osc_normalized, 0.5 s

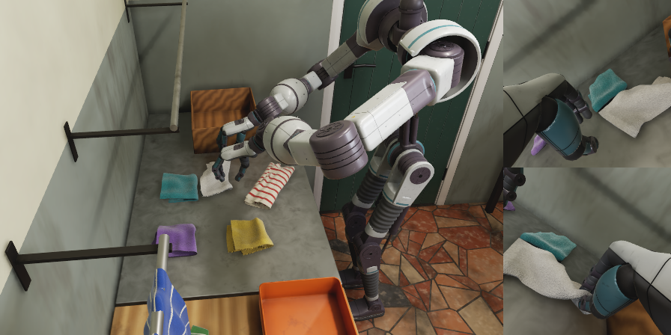R 633 -148 870, 31 1 -95, 95 4 31, 1, tips 21 43 154, 29 65 155, 6 65 155. L 630 86 921, 16 -1 -99, -98 10 -16, 36, tips 21 -30 153, 30 -86 155, 6 -87 154. Base. Camera 666 1351 1913, -7 -79 -60, -100 10 -1

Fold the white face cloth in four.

[0.000, 0.000, 0.000, 0.000, 0.000, 0.000, 1.00, 0.000, 0.000, 0.000, 0.000, 0.000, 0.000, 0.000, 0.000, 0.000, 0.043, -0.273, -0.191, 0.006, 0.006, 0.030, 0.40, 0.000, 0.000, 0.000, 0.000, 0.000, 0.000, 0.000, 0.000, 0.000, 0.000, 0.000, 0.000]
